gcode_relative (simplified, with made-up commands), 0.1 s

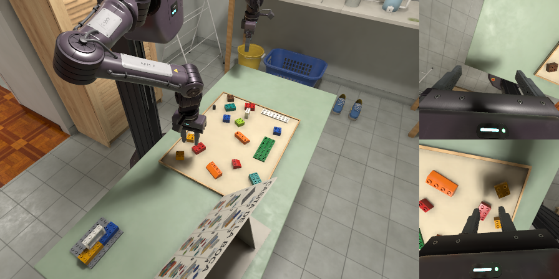R 274 -351 90, -1 0 -100, -100 7 1, 38. L 403 280 178, 0 0 -100, 0 -100 0, 110. Base. Camera 478 -962 795, -14 66 -74, 97 22 1

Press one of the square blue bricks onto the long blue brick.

T1 G91 G1 X10.3 Y22.6 Z-0.8 A-0.1 B0.0 C1.2 S37.6
T2 G91 G1 X0.1 Y0.3 Z-0.1
